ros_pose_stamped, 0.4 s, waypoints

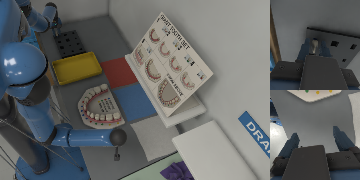R 340 -263 139, 2 36 -93, 100 -5 0, 94. L 241 724 46, 0 0 -100, 100 5 0, 30. Base. Camera 163 -695 1252, 30 50 -81, 92 -38 10
right_pose: {position: {x: 0.3396, y: -0.2634, z: 0.1385}, orientation: {x: -0.714, y: -0.676, z: -0.132, w: 0.125}}
right_gripper: {position: 0.0940}
left_pose: {position: {x: 0.2414, y: 0.7244, z: 0.0459}, orientation: {x: -0.688, y: -0.726, z: 0.001, w: 0.002}}
left_gripper: {position: 0.0296}
base: {forward: 0.0000, left: 0.0000, turn_left: 0.000}

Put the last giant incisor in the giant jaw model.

left_pose: {position: {x: 0.2415, y: 0.7245, z: 0.0457}, orientation: {x: -0.688, y: -0.726, z: 0.000, w: 0.002}}
left_gripper: {position: 0.0216}
base: {forward: 0.0001, left: 0.0001, turn_left: 0.000}
